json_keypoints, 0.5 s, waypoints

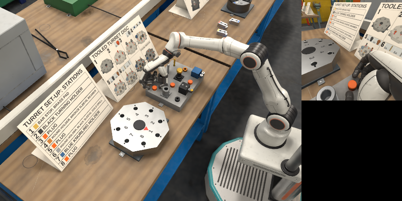R 718 60 47, -24 47 -85, 89 46 0, 24, tips 23 35 155, 24 98 157, 9 62 106, -14 57 94, -30 56 85. Base. Camera 329 1000 1223, 25 -57 -78, -92 -40 -1
{"arm": {"points": [747.8, 2.7, 148.4, 699.1, 49.5, 46.9, 737.9, 69.7, 47.0], "thumb": [23.4, 35.0, 154.9], "index": [23.9, 98.3, 156.9], "middle": [8.8, 61.6, 105.9], "ring": [-14.0, 57.0, 94.2], "little": [-29.8, 55.5, 84.7]}, "base": [0.0, 0.0, 0.000]}

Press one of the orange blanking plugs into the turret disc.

{"arm": {"points": [747.7, 2.7, 149.2, 703.1, 51.4, 47.5, 734.1, 67.5, 47.6], "thumb": [24.4, 40.0, 154.9], "index": [24.9, 90.1, 156.9], "middle": [8.8, 61.7, 106.0], "ring": [-14.2, 57.8, 93.8], "little": [-29.1, 55.6, 84.6]}, "base": [-0.2, -0.2, 0.000]}
